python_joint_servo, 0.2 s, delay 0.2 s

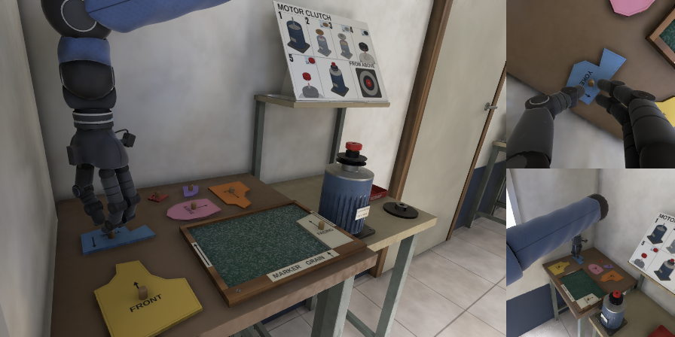R joints 96 4 -119 68 -66 16 -38, 892 73 53, 0 0 -100, -97 -24 0, 18, tips 0 -21 177, 15 20 178, -15 19 178. Torso joints 724. Camera 383 280 337, 57 -75 -32, -78 -62 6
arm.servo_j([1.679, 0.061, -2.072, 1.191, -1.146, 0.273, -0.656])
arm.gripper.move(0.018)
arm.move_thumb(0.000, -0.021, 0.177)
arm.move_index(0.015, 0.020, 0.178)
arm.move_middle(-0.015, 0.019, 0.178)
torso.move(0.724)

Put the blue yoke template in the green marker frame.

arm.servo_j([1.655, 0.054, -2.079, 1.176, -1.133, 0.260, -0.660])
arm.gripper.move(0.013)
arm.move_thumb(0.000, -0.016, 0.176)
arm.move_index(0.015, 0.016, 0.178)
arm.move_middle(-0.015, 0.015, 0.178)
